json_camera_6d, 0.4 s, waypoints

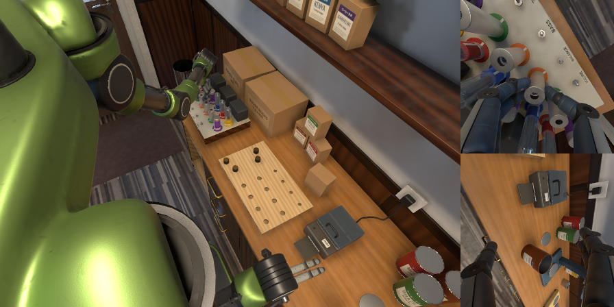R 192 355 714, 65 23 72, 67 -61 -41, 126, tips 0 -75 146, 12 74 147, -12 74 147. L -153 -299 1305, 9 59 80, -95 -19 24, 20, tips 0 18 143, 12 -18 146, -12 -20 146. Base. Camera 996, -2 -59 -81
{"right": {"position": [0.192, 0.355, 0.714], "rotation": [-0.351, -0.754, 0.556, 0.674, -0.615, -0.409], "gripper": 0.126, "thumb": [0.000, -0.075, 0.146], "index": [0.012, 0.074, 0.147], "middle": [-0.012, 0.074, 0.147]}, "left": {"position": [-0.153, -0.299, 1.305], "rotation": [-0.297, 0.784, -0.546, -0.951, -0.192, 0.242], "gripper": 0.020, "thumb": [0.000, 0.018, 0.143], "index": [0.012, -0.018, 0.146], "middle": [-0.012, -0.020, 0.146]}, "base": [0.000, 0.000, 0.000]}

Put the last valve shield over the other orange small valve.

{"right": {"position": [0.192, 0.352, 0.715], "rotation": [-0.351, -0.753, 0.557, 0.674, -0.615, -0.408], "gripper": 0.126, "thumb": [0.000, -0.075, 0.146], "index": [0.012, 0.074, 0.147], "middle": [-0.012, 0.074, 0.147]}, "left": {"position": [-0.154, -0.301, 1.302], "rotation": [-0.297, 0.778, -0.554, -0.951, -0.192, 0.241], "gripper": 0.005, "thumb": [0.000, -0.010, 0.129], "index": [0.012, 0.005, 0.136], "middle": [-0.012, 0.004, 0.136]}, "base": [0.000, 0.000, 0.000]}
